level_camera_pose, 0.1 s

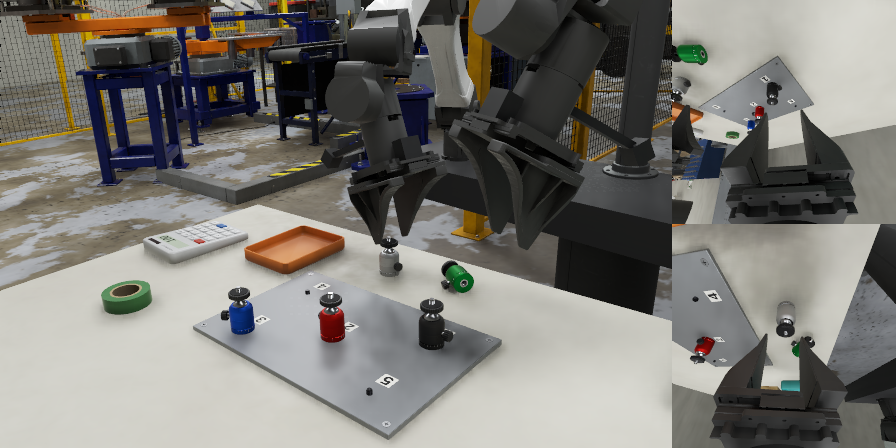R 60 290 751, 21 92 -32, 84 0 55, 44. L 170 218 553, -47 87 -16, 32 0 -95, 44. Camera 354, -2 34 94, 100 5 0
R515572438521592468584500555044 L542554388453587484532500405044

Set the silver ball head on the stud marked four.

R515579438521592467584500554044
